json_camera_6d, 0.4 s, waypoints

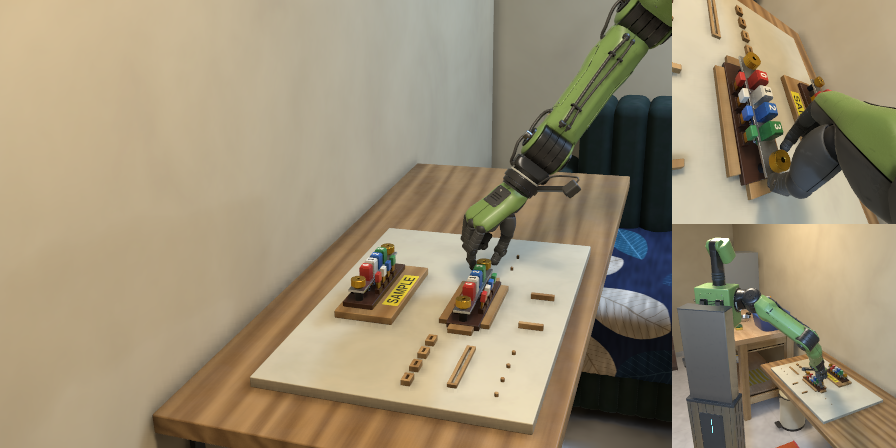R 263 65 1541, -7 87 49, -89 16 -43, 17, tips 15 24 124, 15 69 125, 7 44 74, -10 40 66. Base. Camera 1491, -5 -94 -34
{"arm": {"position": [0.263, 0.065, 1.541], "rotation": [0.449, 0.464, -0.764, -0.890, 0.161, -0.426], "gripper": 0.017, "thumb": [0.015, 0.024, 0.124], "index": [0.015, 0.069, 0.125], "middle": [0.007, 0.044, 0.074], "ring": [-0.010, 0.040, 0.066]}, "base": [0.000, 0.000, 0.000]}

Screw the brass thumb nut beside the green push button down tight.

{"arm": {"position": [0.263, 0.065, 1.541], "rotation": [0.446, 0.464, -0.765, -0.892, 0.160, -0.424], "gripper": 0.008, "thumb": [0.015, 0.029, 0.124], "index": [0.015, 0.064, 0.125], "middle": [0.007, 0.043, 0.074], "ring": [-0.010, 0.041, 0.066]}, "base": [0.000, 0.000, 0.000]}
